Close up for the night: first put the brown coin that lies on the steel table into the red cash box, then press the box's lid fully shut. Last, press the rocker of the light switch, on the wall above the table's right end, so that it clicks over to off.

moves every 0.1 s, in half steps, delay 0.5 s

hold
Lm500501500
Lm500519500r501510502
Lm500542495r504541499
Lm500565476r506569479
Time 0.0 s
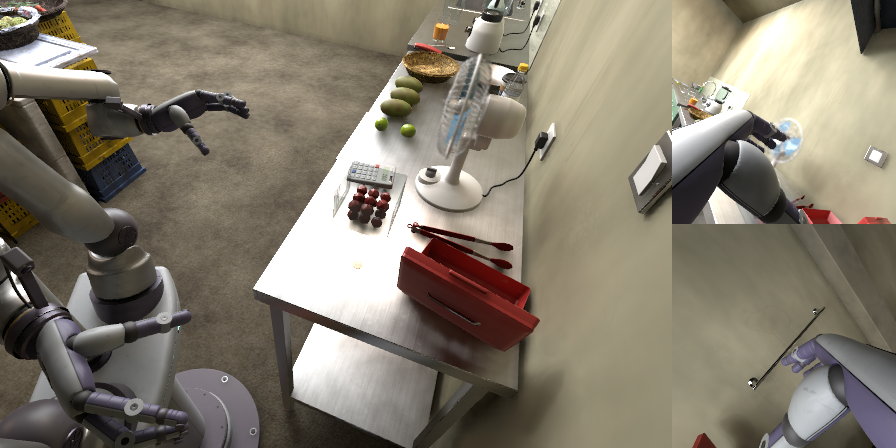C546 R465607294595522523523500403106t516488636i528615637m506616638r482616634 L451608420586521453449538423106t517512636i528385637m505384638r482384634

Li500501500m500560461r505569459
Lr503543463
hold
Lr500505490
Li500501500r500503491
L504500500506502500500t500494501i499509501
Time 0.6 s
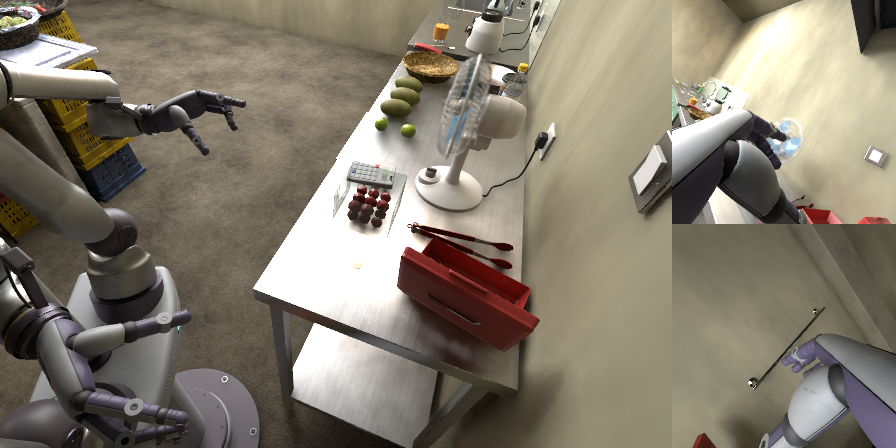C546 R465607294595522523523500403106t516488636i528615637m505616638r482616634 L451608420586521453449538423079t516512636i528385637m506449618r488451617

L512500501518504501500t500489501i499514501
L520502501530504500500t500487501i499514501
L528504500542506499500t500488500i499512499
L534504498550508500500t500490499i499511491
L538506499554508500500t500490493i499511483
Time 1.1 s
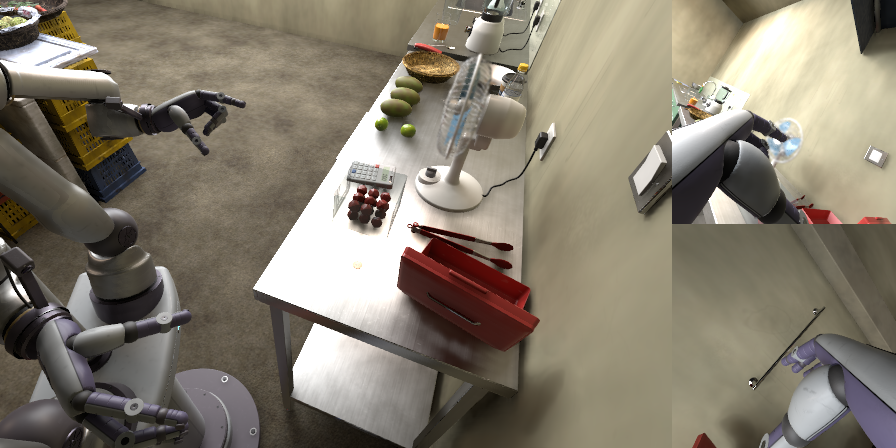C546 R465607294595522523523500403106t516488636i528615637m505616638r482616634 L452608420585522453448539424069t517511636i528389638m506463599r489469589

L540508497554508498500t500489485i499512478
L542510497554508498500t500487481i499511484
L544510495554506498500t500489485i499510491
L547512493554508496500t500490490i500503497
L547516491556510498500t500497497i500503499
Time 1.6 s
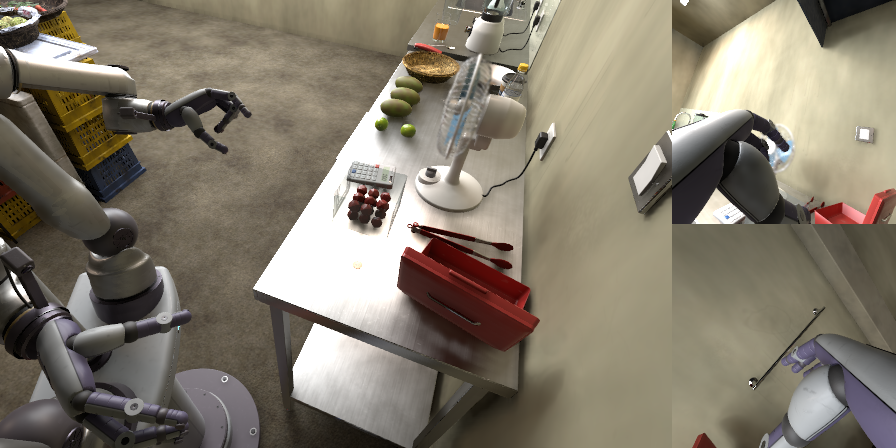C546 R465607294595522523523500403106t516488636i528615637m506616638r482616634 L460610420583540460444565449039t517492635i526410631m506463599r489469588

L549518492556510498500i500501500
L551520488554510498500t500498500i500505499m500501498r500501498
L553524488552512500500t500498498i500501500m500500499r500501500
L555526484552516502500t500497499i500503499m500501499r500500499
L559532482554518504500t500499499i500498501m500500501r500500501
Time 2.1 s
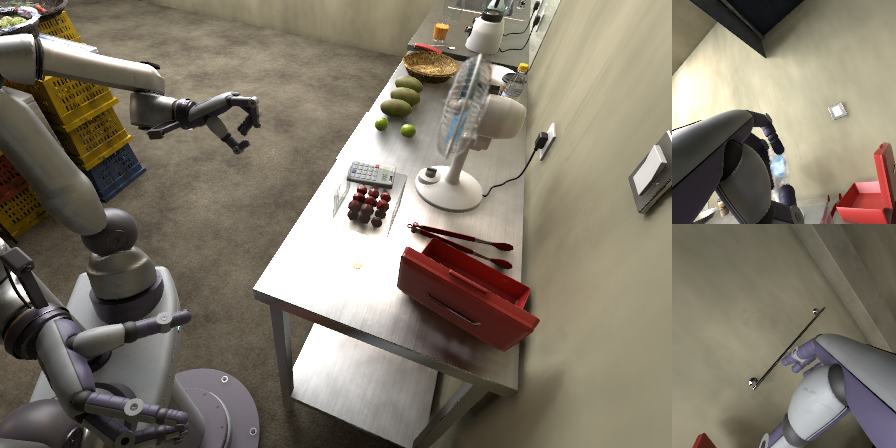C546 R465607294595522523523500403106t516488636i528615637m505616638r482616634 L472614419581555479443582493016t517475615i526422614m505463599r489469588

L564540479552520506500
L568548475547522509500
L576560471543526515500
L581570466536528523500
L579574464526524528500
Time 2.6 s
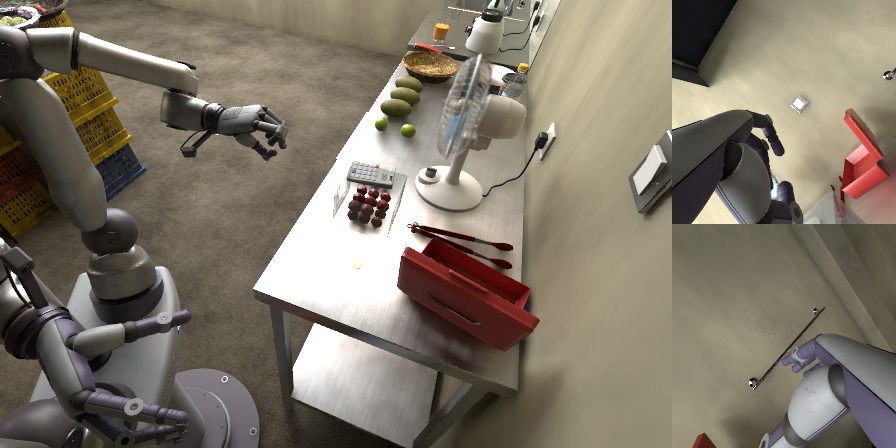C546 R465607294595522523523500403106t516488636i528615637m506616638r482616634 L486620416579561496444574537012t517474614i525426614m506464598r489470587

L571572465514518531500
L560568468506512532500
L552566472500506534500
L546562473497500536500
L542560475495498538500
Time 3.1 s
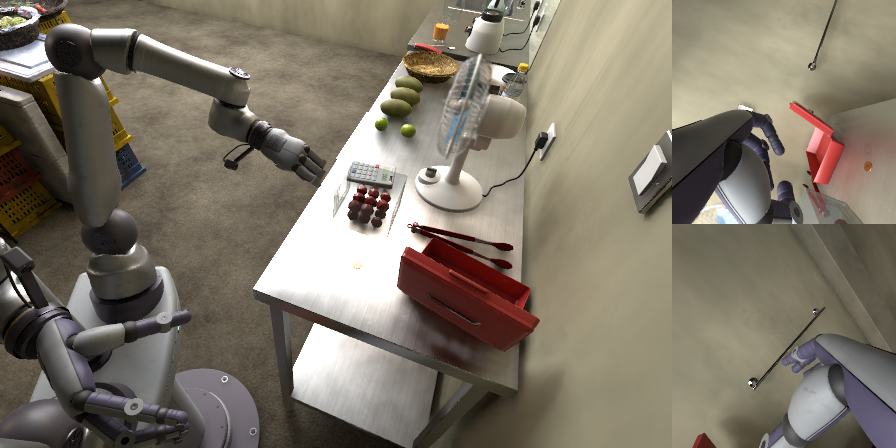C546 R465607294595522523523500403106t516488636i528615637m506616638r482616634 L508639407568573505450541576013t517473614i525424615m505464599r489470588

L540558475495494540500
L540558475497490542500
L536554477497488540500
L532550480497486538500
L525538484500486530500
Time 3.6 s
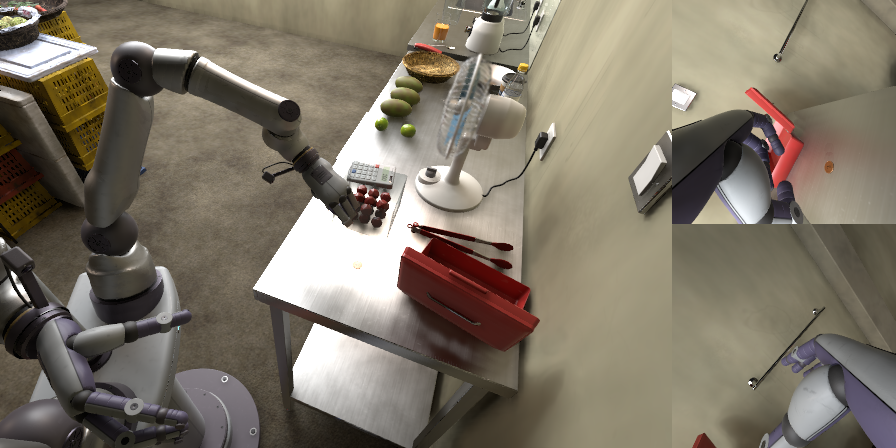C546 R465607294595522522523500403106t516488636i528615637m506616638r482616634 L521658398540592501444524580013t517473614i525424615m505464599r489470588

L519528487500488522500
L510516495501492512500
L504508498
hold
L498500500500500500500
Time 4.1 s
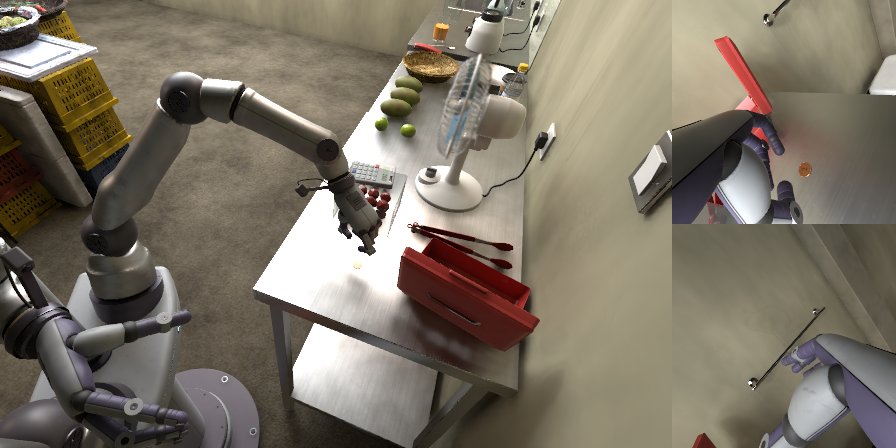C546 R466607294595523523523500403106t516488636i528615637m506616638r482616634 L529672392505600501431503573013t517473614i525424615m505464599r489470588

hold
L500506498
L499518492
L499530488
L497538488
L497536490
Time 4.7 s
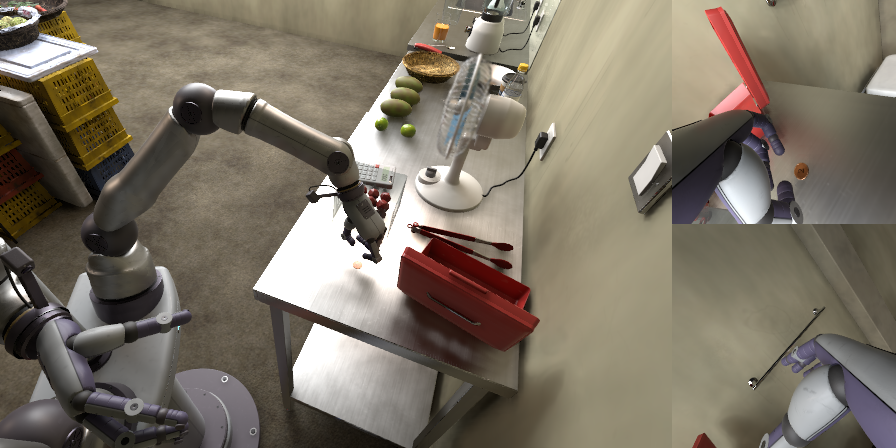C546 R465607294595522523523500403106t516488636i528615637m505616638r482616634 L530674392499600501429498570013t517473614i525424615m506464599r489470588

L498528494
L500518498
hold
hold
hold
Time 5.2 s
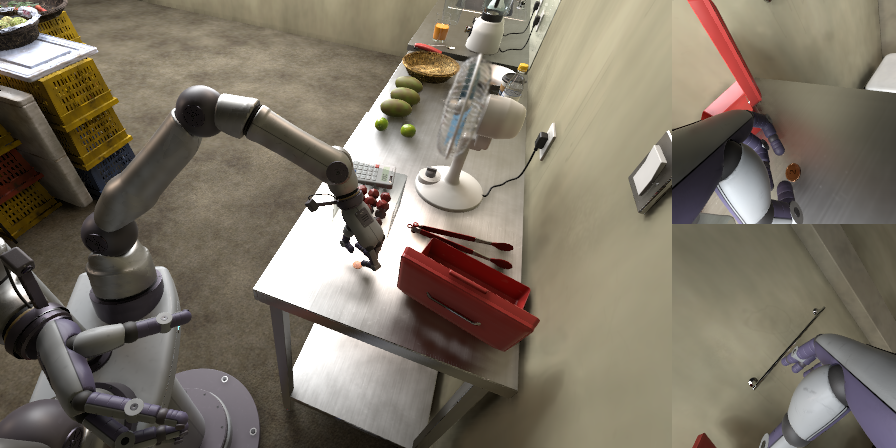C546 R465607294595522523523500403106t516488636i528615637m505616638r482616634 L529681389499600501429498570013t517473614i525424615m506464599r489470588

L500502500
L500504500
L500506500
L500508500
L500508500
L498510502
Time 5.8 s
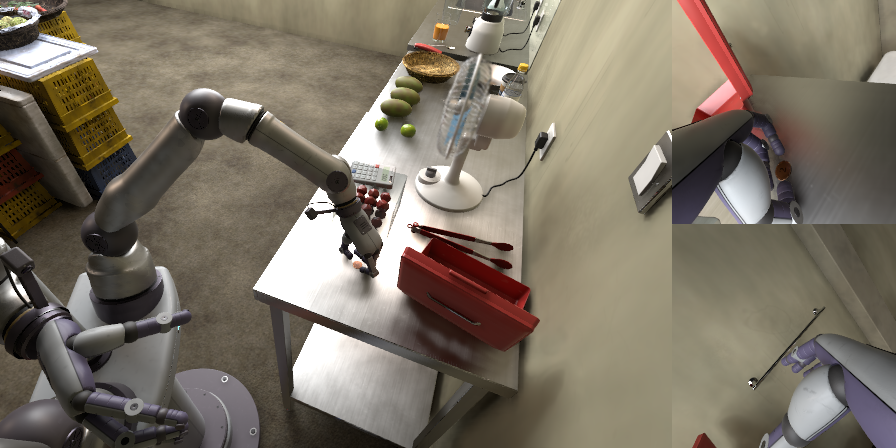C546 R465607294595522523523500403106t516488636i528615637m506616638r482616634 L529684389499600501429498570013t517473614i525424615m505464599r489470588

hold
hold
Lt500501500
hold
hold
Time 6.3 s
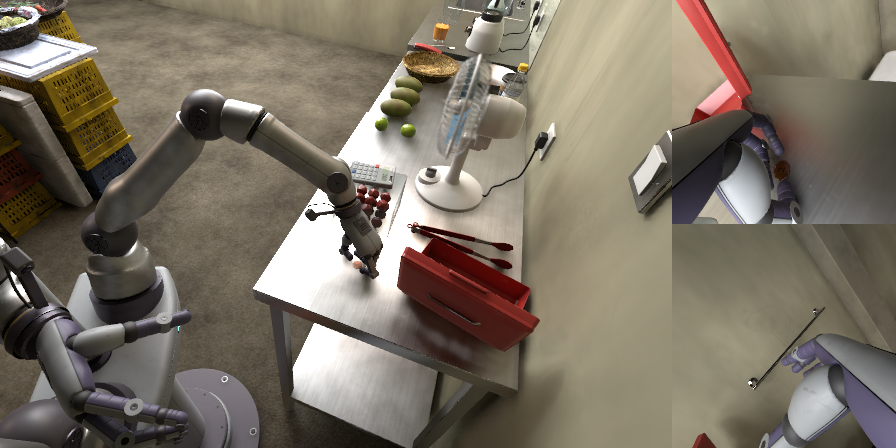C546 R465607294595522523523500403106t516488636i528615637m506616638r482616634 L529686389499600501429499570013t517473613i525424613m506464599r489470588

Lt500497499i500502501
Lt500495499i500504501
hold
Li500504501
Lt500498500i500504501
hold
Lt500498500i500503501
Lt500497501i500503502
L500508500i500503502
Lt500501500i500499501m500500499
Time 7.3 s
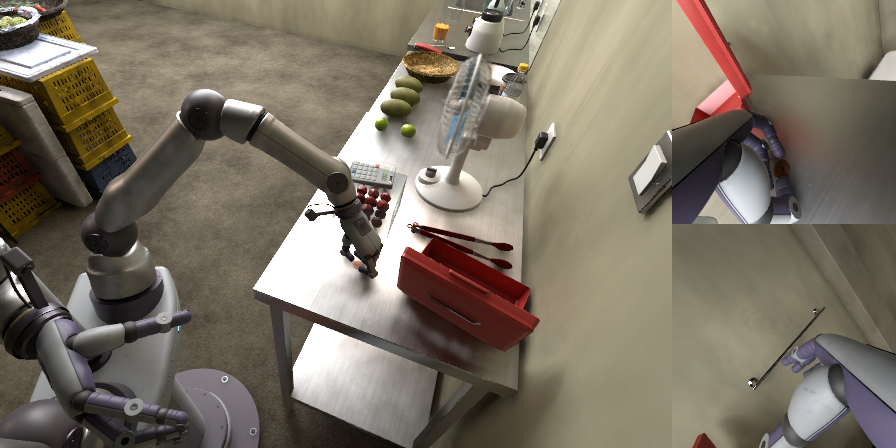C546 R465607294595522523523500403106t516488636i528615637m505616638r482616634 L529686389499600501429499570006t517469612i525428613m506464599r489470588

Lt500499498i500500499m500501496r500501496
L498508500i500500499m500502495r500502495
Lt501497499i500502500m500502495r500502495
Lt501497500m500502495r500501495
Lm500502495r500501495
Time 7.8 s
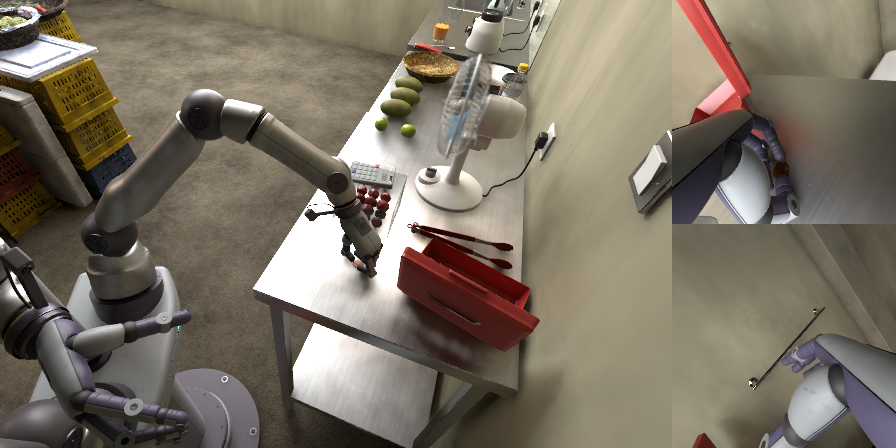C546 R465607294595522523523500403106t516488636i528615637m506616638r482616634 L529686389499600501429499570001t517466613i525433613m506464599r489470588

Lm500502495r500501495
Lm500502495r500501495
Lt500499500i500501500m500501495r500500495
L500498500500502498500i500501501m500501496
L500494500502508494500t500499501i500501501m500500497r500499497
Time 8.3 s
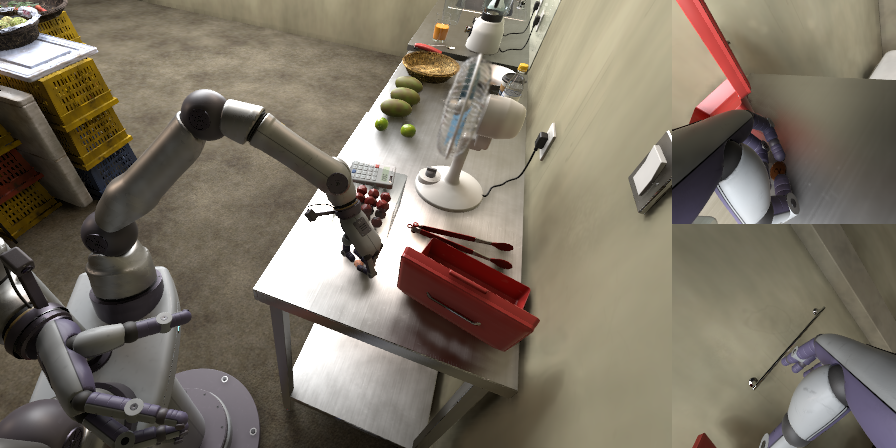C546 R465607294595522523523500403106t516488636i528615637m506616638r482616634 L529686389499600501429499570000t517465612i525433612m506466593r489472583

L502488500505514486500t500499500m500500497r500499497
L506478500508522476500t500498500i500502500
L512468501510526471500t500498501i500501502m500495515r500498515
L512478501508518478500t500496501i500503501r500498516
Lt500496501i500504501
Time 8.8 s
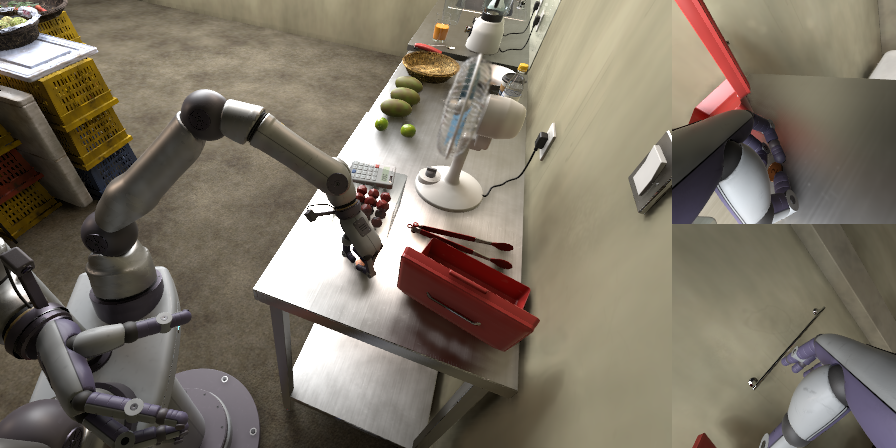C546 R465607294595522523523500403106t516488636i528615637m505616638r482616634 L529686389500600501430499571000t517463611i524436612m505469585r489472575

Lt500496500i500505500
L500500500i500505500
Lt500506500i501493500
L500500502498496504500t500512500i501487500
L498498502497492508500t500516501i502483500
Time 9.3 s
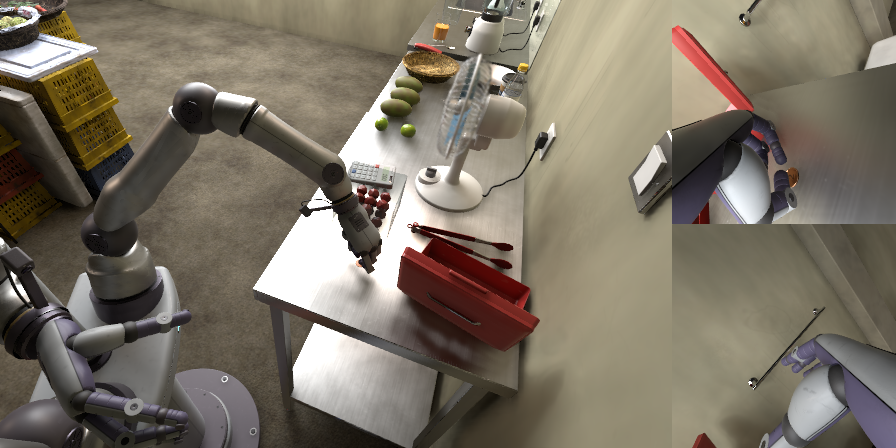C546 R465607294595522523523500403106t516488636i528615637m506616638r482616634 L532680389519598507443506582000t517460612i524438614m506465594r489471584

L498498502495490512500t500511501i501488500
L498498504495490514500t500506501
L498498506495488516500i500497500
L498496506495486514500
L500498506497488512500
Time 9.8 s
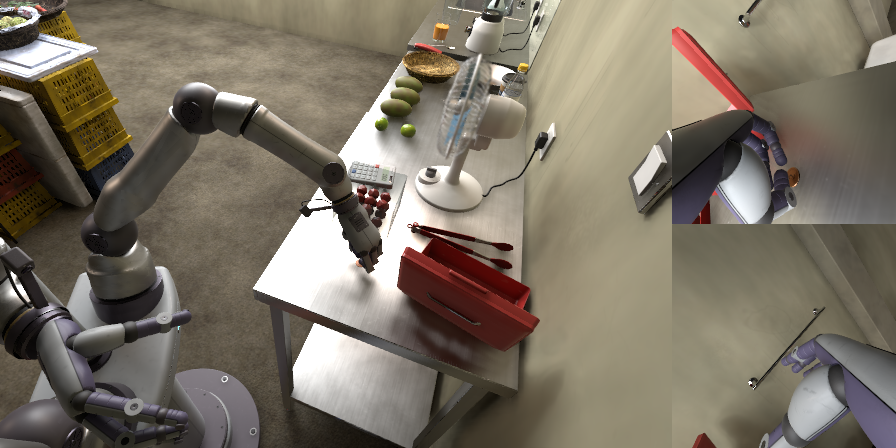C546 R465607294595522523523500403106t516488636i528615637m506616638r482616634 L532680389518598506442506582000t517462613i524436614m505464598r489469588

L500498504497490510500
L500498502497492508500
L498498502500496506500
hold
L500500500
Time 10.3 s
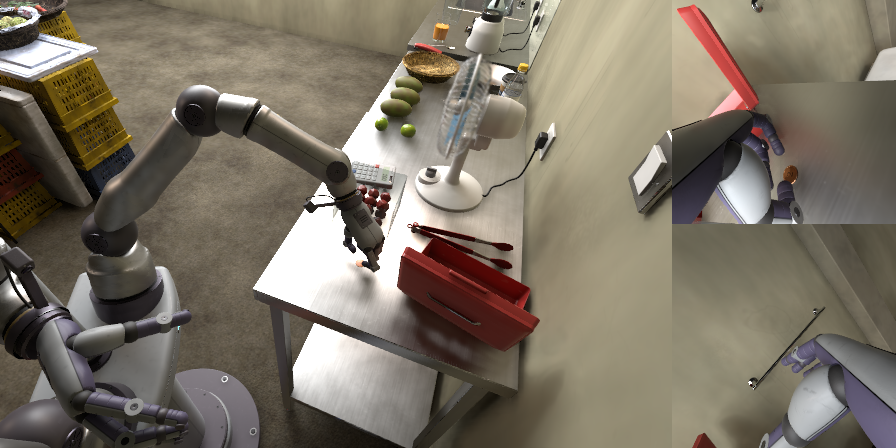C546 R465607294595522523523500403106t516488636i528615637m505616638r482616634 L531680391504600503433501574013t517473614i525424614m506464598r489469588

hold
hold
L504512498498498500500
L508522495
L506526494
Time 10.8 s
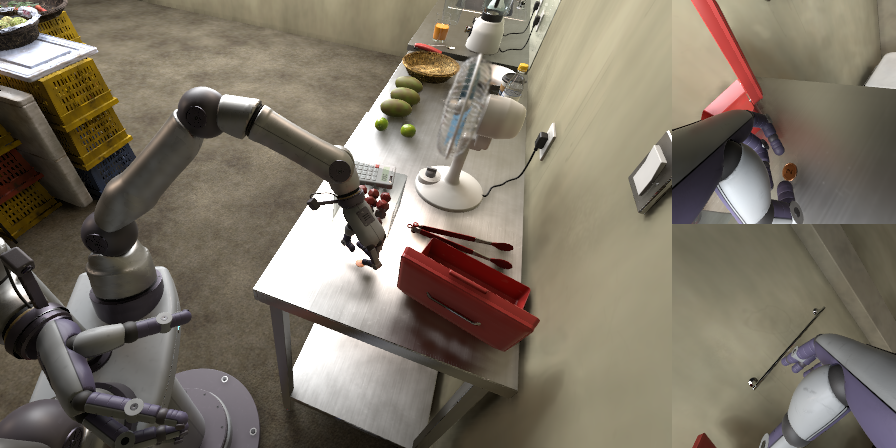C546 R465607294595522523523500403106t516488636i528615637m506616638r482616634 L530679391499600502429498571013t517473614i525424614m506464598r489469588

L502520498
L500512500
hold
hold
hold
L500502500
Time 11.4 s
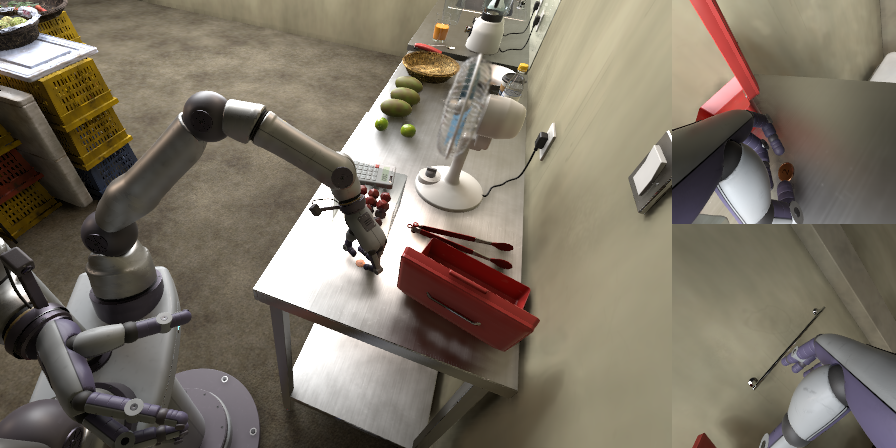C546 R465607294595522523523500403106t516488636i528615637m505616638r482616634 L531684390498600501429498570013t517473614i525424614m505464598r489469588

L500506500
L500508500
L500508500
L498510502
hold
Li500500501
L500508500
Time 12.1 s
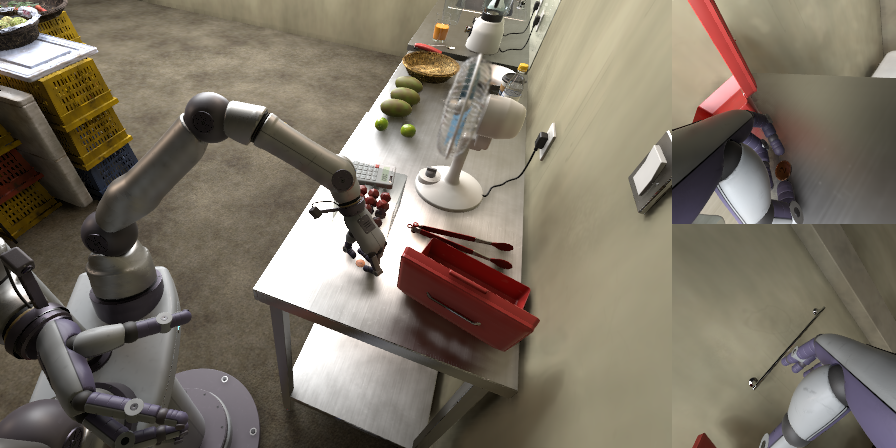C546 R465607294595522523523500403106t516488636i528615637m506616638r482616634 L531685390499600501429499570013t517473614i525424614m506464598r489469588

Li500500502
Lt500501501
Li500499502
L498508502
hold
Lt500496499i500504501
hold
Lt500496499i500504500
Lt500497500i500504501
Lt500497500i500504501
hold
L500508500t500497500i500504501
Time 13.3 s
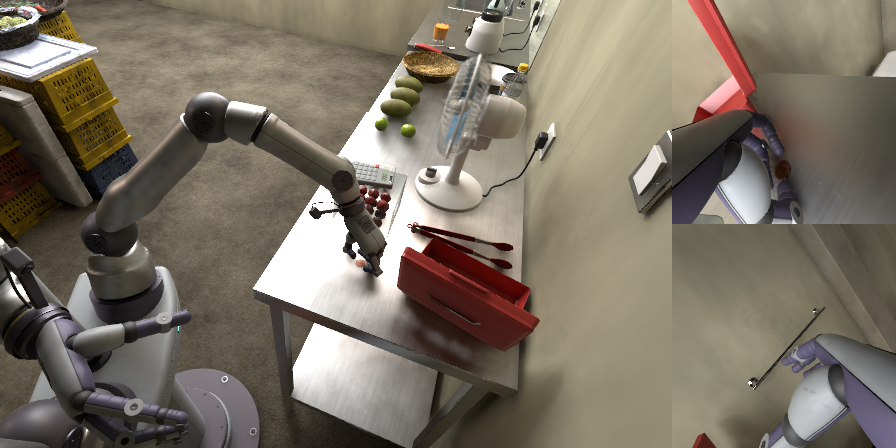C546 R465607294595522523523500403106t516488636i528615637m505616638r482616634 L531686390499600501429499570011t517472613i525426614m506464598r489469588

Lt500497500i500504501
Lt500502500
Lt500500499i500500501r500500499
Lt500497498i500501499m500502495r500501495
hold
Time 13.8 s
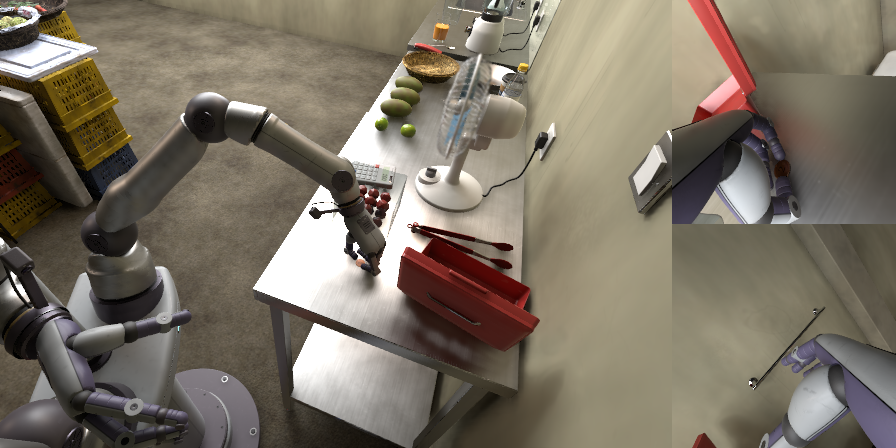C546 R465607294595522523523500403106t516488636i528615637m505616638r482616634 L531686390499600501429499570003t517468613i525433613m505464598r489469588

Li500502500m500502495r500501495
Lm500502495r500501495
Lt500498499m500502495r500501495
Lm500502495r500501495
Lm500501495r500501495
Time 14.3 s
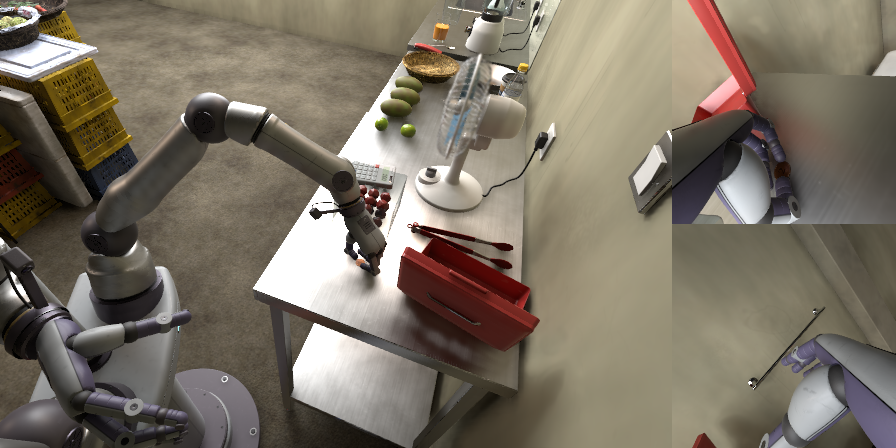C546 R465607294595522523523500403106t516488636i528615637m505616638r482616634 L531686390499600501429499570002t517468612i525434613m505465596r489470585

L500498500502504496500i500503499m500501495r500501495
L500496498505510490500
L504486498507516480500m500500496r500500497
L514470499510524469500
L528456500515526459500
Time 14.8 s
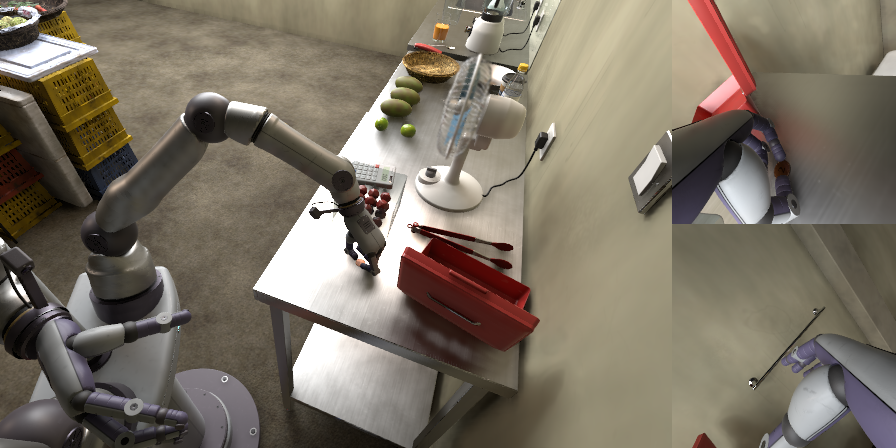C546 R465607294595522523523500403106t516488636i528615637m505616638r482616634 L531686390499600501429499570000t517467613i525433613m506468588r489471578

L548450501517526453500
L566446501520522449500
L582446498518516451500
L593448487511508461500
L598454471500502474500
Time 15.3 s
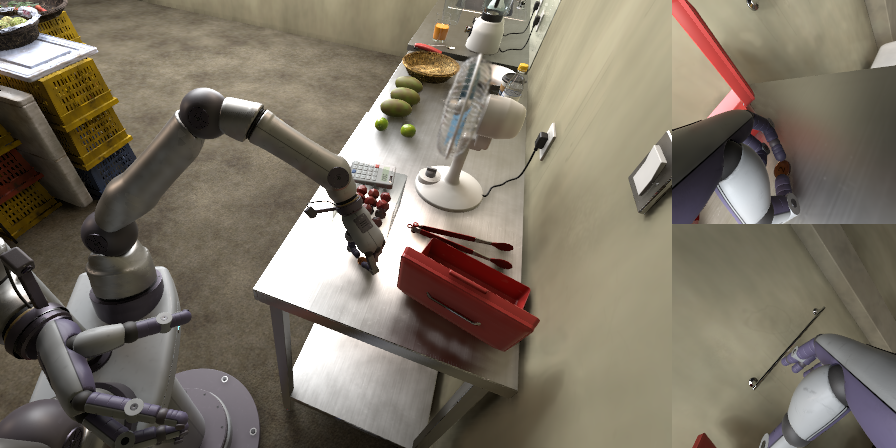C546 R465607294595522523523500403106t516488636i528615637m506616638r482616634 L534681390518598506440506580000t517466613i525433614m506468582r489472573

L592466455487496491500
L578482446475490512500
L562496444468484528500
L546506449467480534500
L531514458469476534500
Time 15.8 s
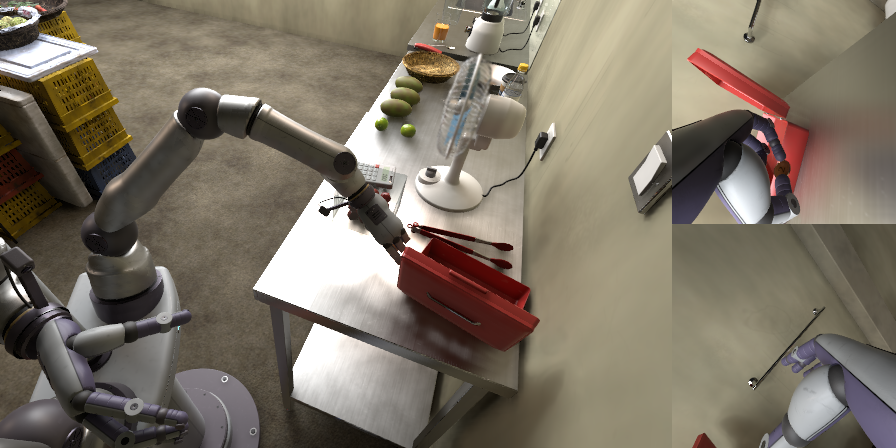C546 R465607294595522523523500403106t516488636i528615637m506616638r482616634 L557666389557581514457515589000t517466613i525433614m506468582r489472573

L521518465474474530500
L514516475480476525500
L509514483485482519500
L505508490491488509500
L502504496
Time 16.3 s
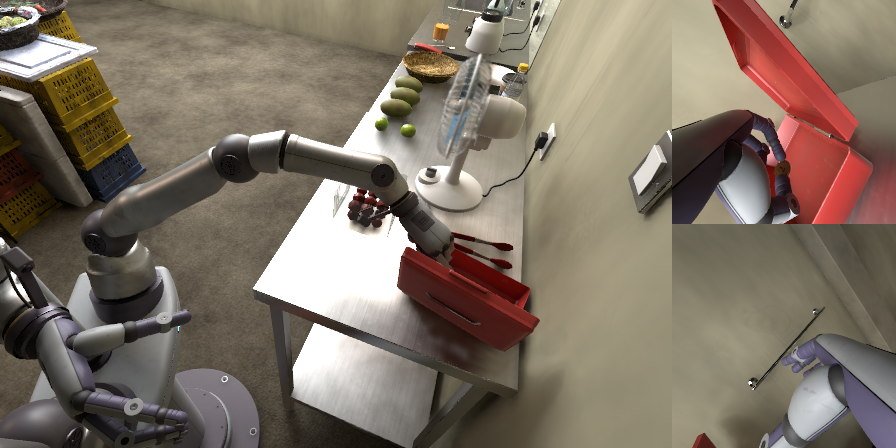C546 R465607294595523522523500403106t516488636i528615637m505616638r482616634 L574664374539592499442525577000t517466613i525433614m506468582r489472573

hold
hold
hold
L506508494500506496500
L511520489501508492500t500499500i500504497
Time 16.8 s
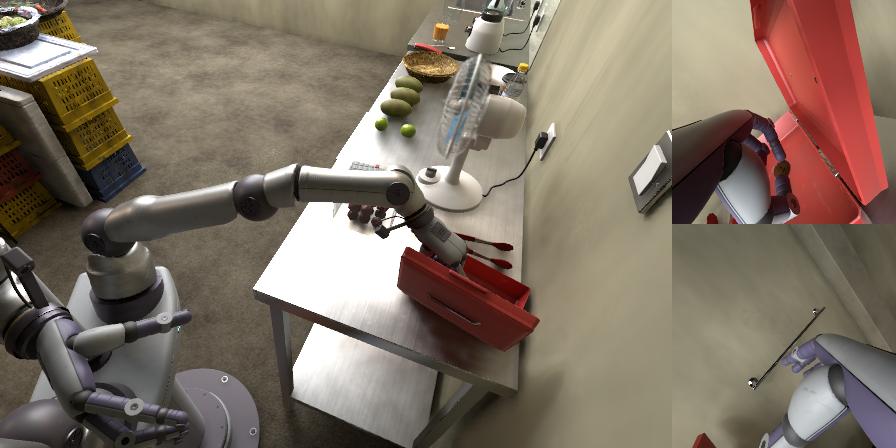C546 R465607294595522523523500403106t516488636i528615637m505616638r482616634 L575668368523597490425524562000t517466613i525433614m505468582r489472573

L511542489502502498500
L504552494502494506500
L502552498501490510500
L500536502501490508500
L500524500502494506500
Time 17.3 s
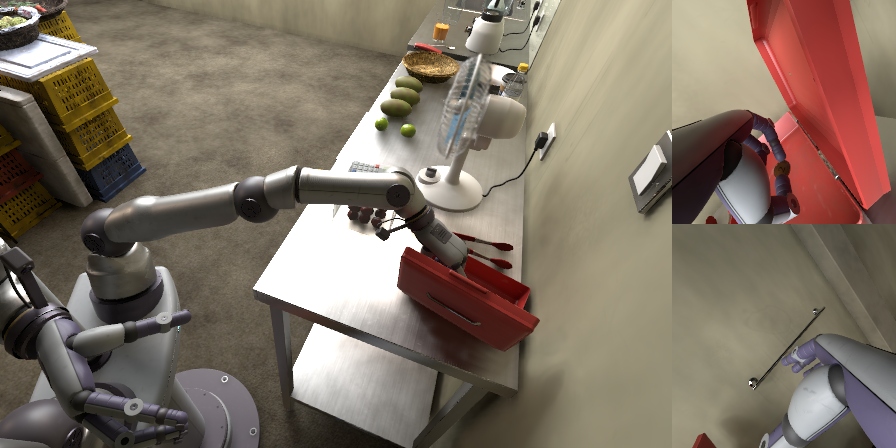C546 R466607294595522523523500403106t516488636i528615637m506616638r482616634 L577671367525596490428526565000t517466613i525433614m506468582r489472573

L500514498500496504500t500499499i500503499
L500506500500498502500i500501500
Lt500501500i500499500
Lt500502500i500498500
Lt500503501i500498500
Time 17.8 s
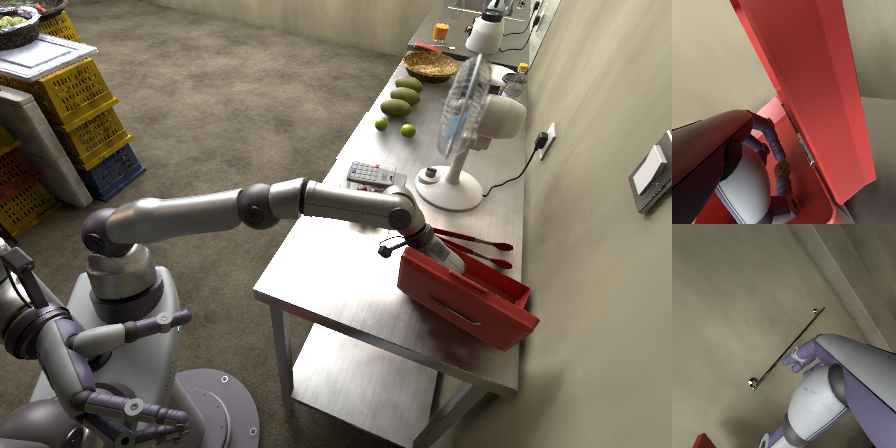C546 R465607294595522523523500403106t516488636i528615637m506616638r482616634 L577681367520598493423520560000t517467614i525433613m506468582r489472573

Lt500504500i500495500m500499506r500500506
Lm500498510r500499510
Li500497500m500497512r500498511
Lt500500499m500497509r500498509
Lm500498507r500498506
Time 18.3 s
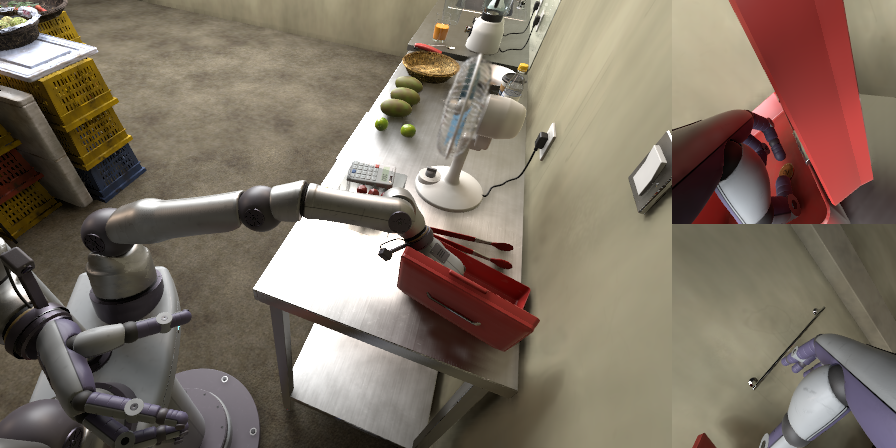C546 R465607294595522523523500403106t516488636i528615637m506616638r482616634 L577682367519598493422519559001t517468614i525432614m506468582r489472573

hold
hold
L502478498501508492500t500503501i500497501r500500501
L504450496501518482500
L502420502504526472500t500507503i501492500
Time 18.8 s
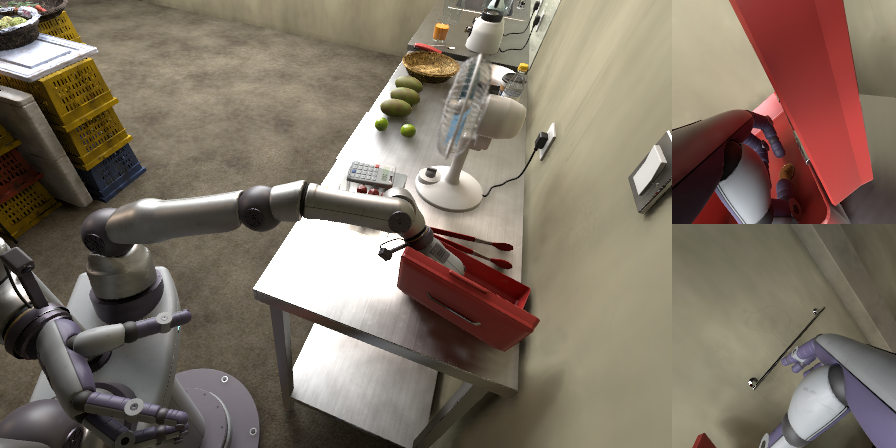C546 R465607294595522523523500403106t516488636i528615637m506616638r482616634 L577682367519598493422519559008t517471613i525428614m505465595r489470585

L495404508506534466500t500512508i501488508
L484400521513542463500t500514515i501484519
L474408532519546463500t500514519i501488522
L459418541523546466500t498508514i500494514
L450434547526546470500t501504508
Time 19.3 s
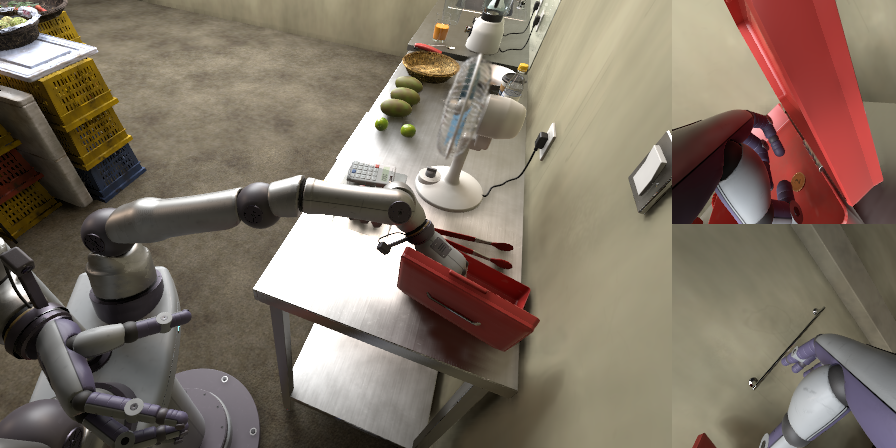C546 R466607294595522523523500403106t516488636i528615637m505616638r482616634 L578672366530595492432527569014t517474614i525424614m506464598r489469588

L444446550530548472500t503502503i500498502
L441460544532548474500t502500501
L435470535532548476500t501501500
L432476525532550476500t498501500
L433486507530552478500t498501500
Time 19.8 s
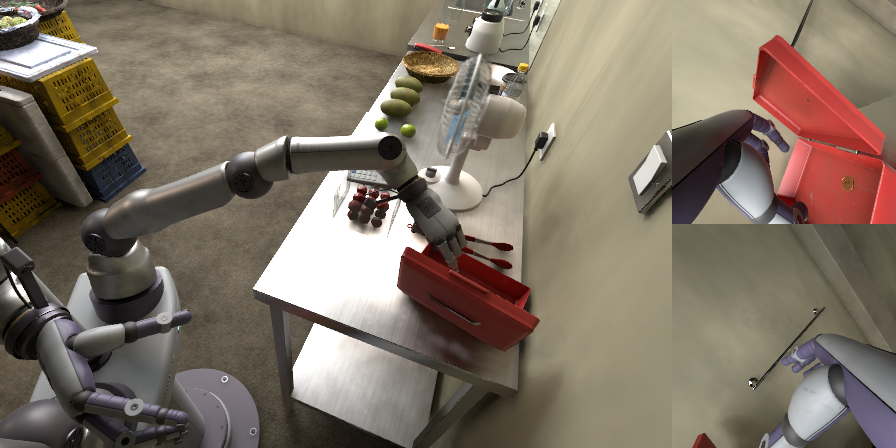C546 R465607294595522523523500403106t516488636i528615637m506616638r482616634 L571648375556582490477528593039t516492636i526408637m505464598r489469588

L435492489528552480500
L436496467524554478500
L437498451520554477500
L446500444516550479500
L456500449513542483500
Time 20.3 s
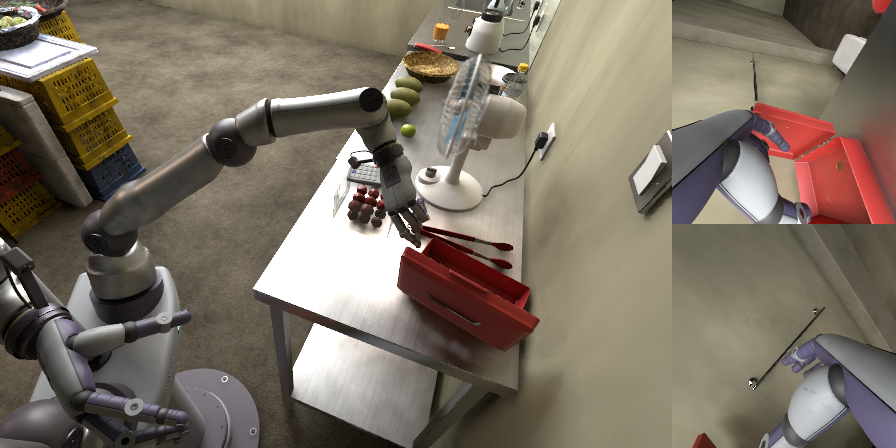C546 R465607294595522523523500403106t516488636i528615637m505616638r482616634 L556639383569571484521502598041t518493637i526406638m505464598r489469588

L467502457509532487500
L476502468505524490500
L489500483
L496500496
L500500500500500500500
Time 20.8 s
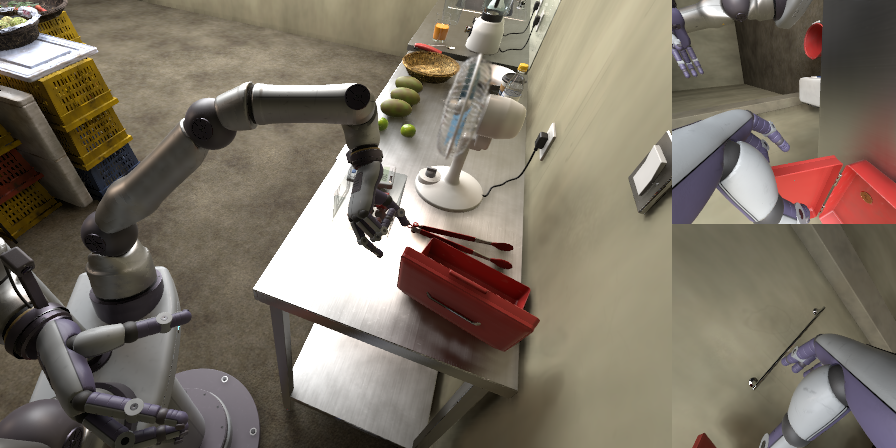C546 R465607294595522523523500403106t516488636i528615637m506616638r482616634 L540637371570560463561476576041t517493637i526406638m505464598r489469588

hold
hold
Lt499502500i500497500m500497505r500500501
Lt499508501i501491501m500489516r500494514
Lt500515500i502484500m500463534r498469538
Lt500516499i502484499m500432535r495435545
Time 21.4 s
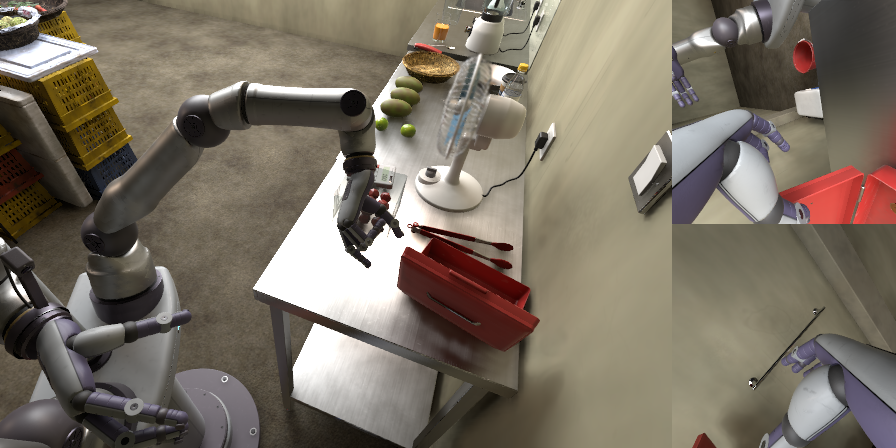C546 R465607294595522523523500403106t516488636i528615637m505616638r482616634 L536637365568557455569469565041t517493637i526406638m506464598r489469588

Lt500512498i501492499m500442523r494426530
Li501495499r495446510
Lm500480499r498474499
Lr499489498
L502500498t500498501i500501500m500494499r500497499
L513500491496494502500
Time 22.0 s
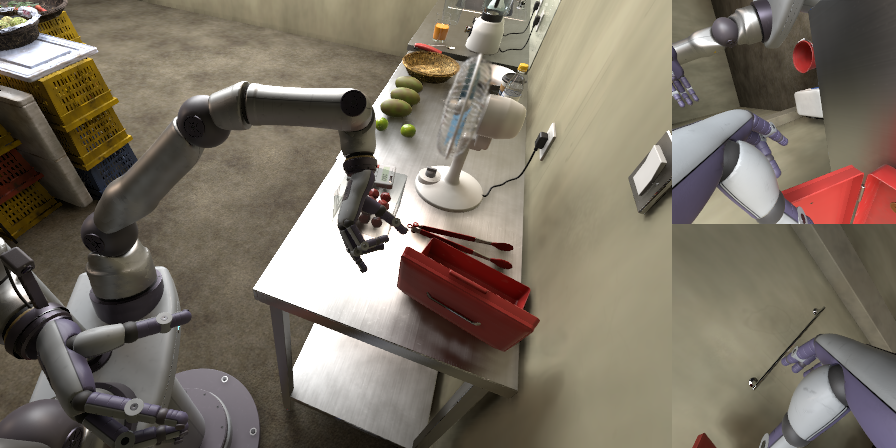C546 R465607294595522523523500403106t516488636i528615637m505616638r482616634 L536637365568558455569469565080t516507637i528390639m505430632r487442625

L525502482490488503500i500502501m500503500r500502500
L534500476486486503500t500496501i500503501m500501500r500504500
L538500475484484503500t501489503i499507502m500503501r501506500
L540498479484482503500t500496501i500504500m500505500r500503500
L541498483482480505500r500504500
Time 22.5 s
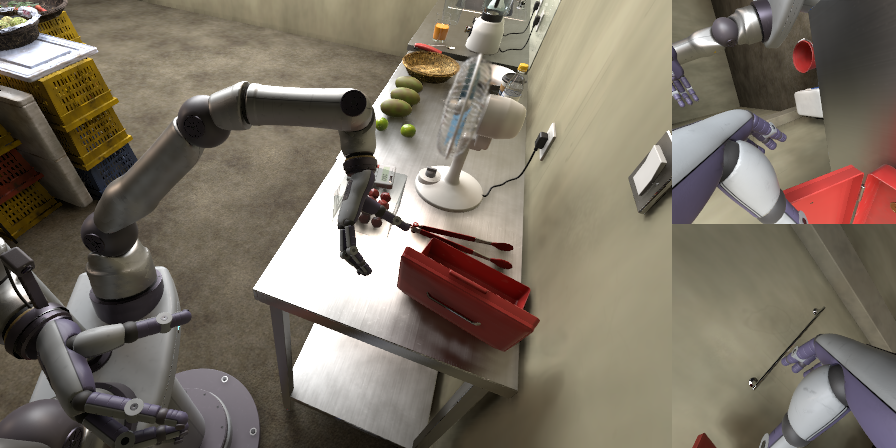C546 R465607294595522523523500403106t516488636i528615637m505616638r482616634 L536637365568558455569469565106t516512636i528386637m506386638r482385634

L540496497479476507500t500501499i500501499m500504500r500504500
L535496511479472511500t500499499i500503500m500505500
L532496522479470513500t500498499i500504500m500505500r500504500
L534496527477470512500t500497500i500504500m500504500r500504500
L538498533475470512500t500496500i500503500m500500499r500504500
